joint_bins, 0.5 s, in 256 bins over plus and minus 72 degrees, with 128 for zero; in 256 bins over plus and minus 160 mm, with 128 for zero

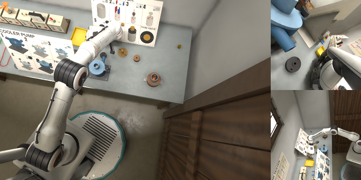R joints -9 62 66 -110 -75 56, 702 263 3, 23 19 -95, -53 85 4, 12, tips 24 43 154, 25 91 157, 9 62 106, -14 57 93, -30 55 85. Torso joints 575. Camera 349 -258 1114, 18 11 -98, 53 -85 1

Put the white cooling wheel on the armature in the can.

128 128 128 128 128 128 12 128 132 127 128 124 127 128 127 127 128 128 127 128 128 128 128
